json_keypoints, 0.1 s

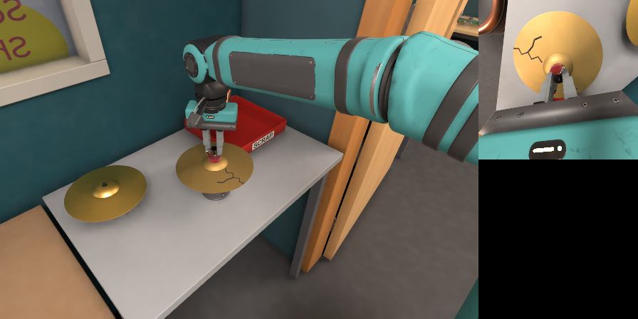R 633 -243 145, 0 0 -100, 93 37 0, 17. Camera 329 241 587, 33 -69 -64, -89 -45 2
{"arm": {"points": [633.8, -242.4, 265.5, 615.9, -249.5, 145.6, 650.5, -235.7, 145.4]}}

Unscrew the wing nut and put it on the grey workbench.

{"arm": {"points": [633.9, -242.5, 265.6, 623.6, -246.6, 145.6, 642.9, -238.7, 145.5]}}
